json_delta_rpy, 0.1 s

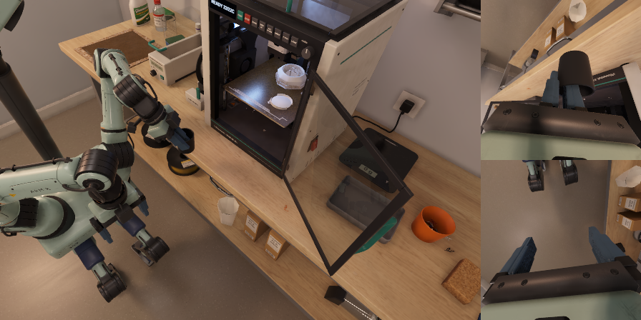R 296 26 884, 0 0 -100, 0 100 0, 94. L 204 296 907, 39 37 -84, -61 79 7, 13. Camera 700 -49 1558, -39 50 -77, 73 68 7

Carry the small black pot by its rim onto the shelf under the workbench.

{"left": {"position": {"x": 19.0, "y": -13.6, "z": -7.1}, "rotation": {"roll": 0.0, "pitch": 0.0, "yaw": -3.6}, "grip": 0.10}}
